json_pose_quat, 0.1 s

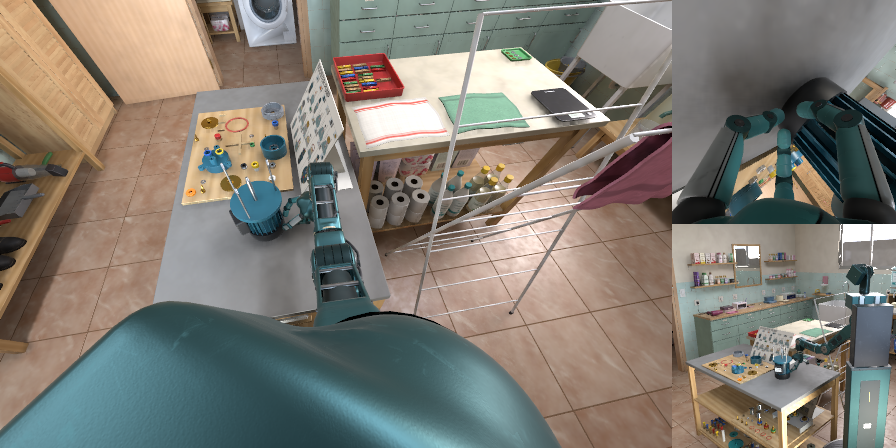R 389 428 28, -42 57 -71, -43 57 71, 25, tips 0 -8 152, 23 13 152, -23 13 155. Base. Head 34 57. Camera 90 35 737, 45 31 -84, 56 -83 0
{"arm": {"position": [0.389, 0.428, 0.028], "rotation": [0.117, 0.291, -0.877, -0.363], "gripper": 0.025, "thumb": [0.000, -0.008, 0.152], "index": [0.023, 0.013, 0.152], "middle": [-0.023, 0.013, 0.155]}, "base": [0.000, 0.000, 0.000], "head": [0.600, 0.999]}

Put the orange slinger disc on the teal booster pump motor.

{"arm": {"position": [0.375, 0.447, 0.027], "rotation": [0.121, 0.292, -0.876, -0.364], "gripper": 0.030, "index": [0.033, 0.019, 0.156], "middle": [-0.022, 0.013, 0.155]}}
